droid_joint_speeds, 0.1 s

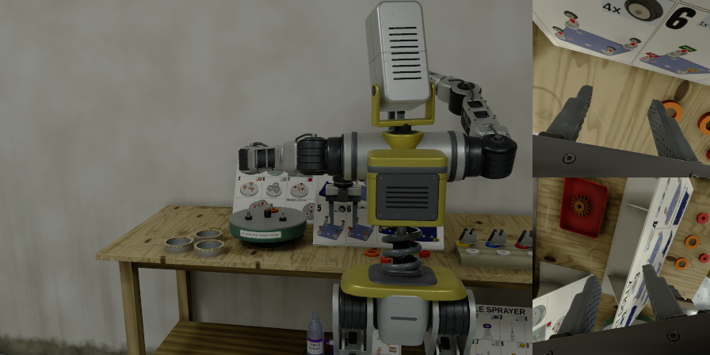R joints 115 -1 -92 42 -72 106 -71, 530 -19 364, 1 0 -100, -90 -44 -1, 45. L joints 77 48 -88 125 78 -89 78, 341 155 94, 0 1 -100, 0 -100 -1, 60. Torso joints 446. Base. Camera -1278 110 594, 96 17 -21, 17 -98 -3

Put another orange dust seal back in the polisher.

[0.00, 0.00, 0.00, 0.00, 0.00, 0.00, 0.00, 0.59, -0.25, -0.67, -0.18, 0.00, -0.36, -0.02, 0.69, 0.45, 0.001, 0.000, 0.000, 0.00]
